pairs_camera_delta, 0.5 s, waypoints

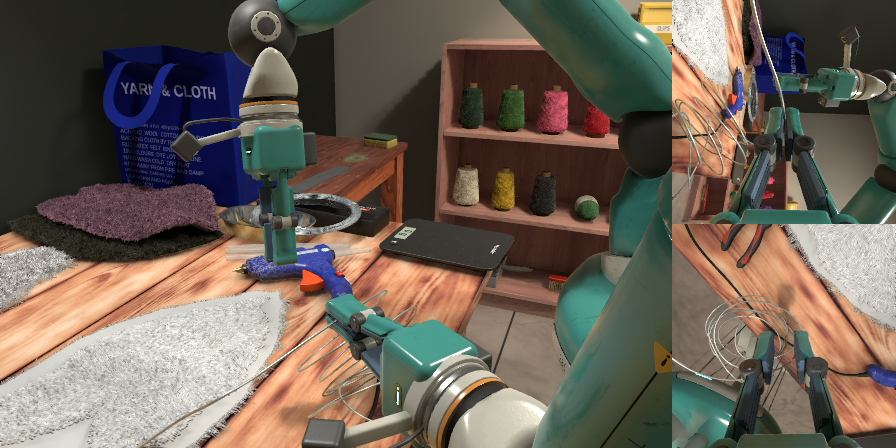R -62 28 622, 7 99 12, -42 -8 90, 19. L 8 79 485, -52 -31 80, -2 -93 -37, 1. Camera 446, -2 -93 -37

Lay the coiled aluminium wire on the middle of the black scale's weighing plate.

R: position x=+42 y=+3 z=-20 rotation rx=-2.3 ry=+57.3 rz=+2.7 | L: position x=+0 y=+0 z=+0 rotation rx=+0.3 ry=-0.3 rz=-0.4 grip=-1
